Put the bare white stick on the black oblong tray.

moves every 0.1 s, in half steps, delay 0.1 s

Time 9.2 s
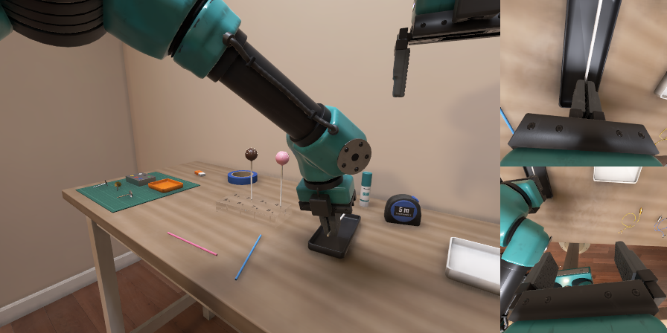C514 R557498323500600499589500455094 L541562367527595517583486446003

hold
L500500500
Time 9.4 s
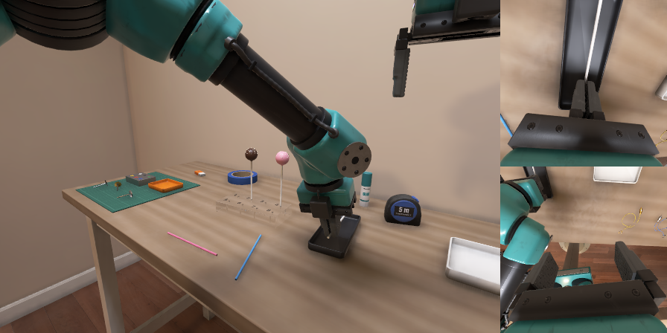C514 R557498323500600499589500455094 L541563367527595517583486447003

hold
L500504500
L500510500
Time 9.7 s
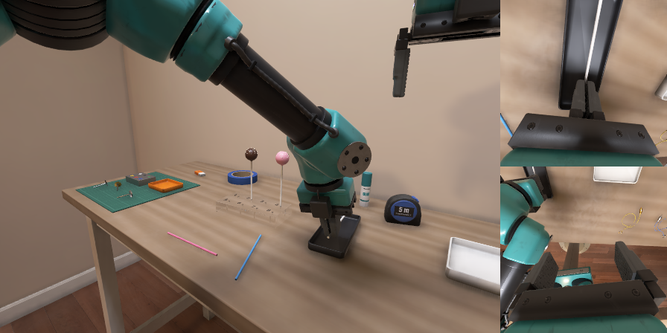C514 R557498323500600499589500455094 L541563367527595517583486447003

L500512500
L500510500
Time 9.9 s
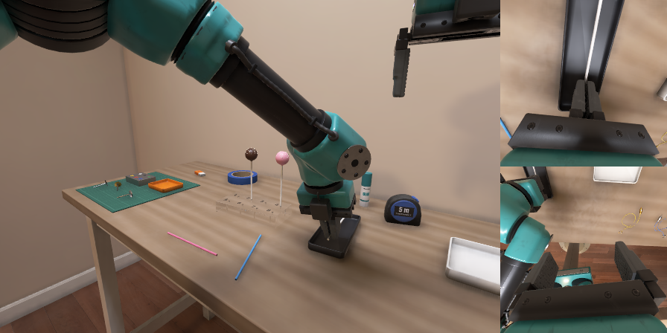C514 R557498323500600499589500455094 L541564367527595517583486447003

L500508500
L500508500
